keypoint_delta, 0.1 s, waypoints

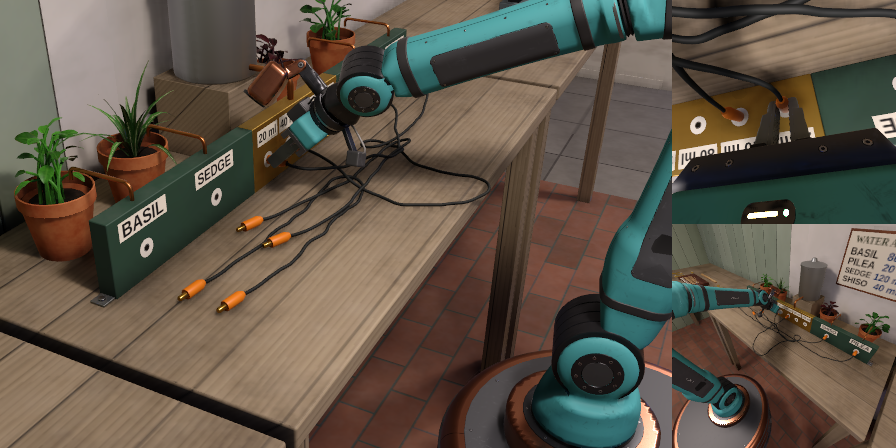R -88 573 1232, -63 71 32, -45 0 -89, 14. Camera 627, 1 49 87, 100 -1 0

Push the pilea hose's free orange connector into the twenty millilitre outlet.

R494502503490496490502496514
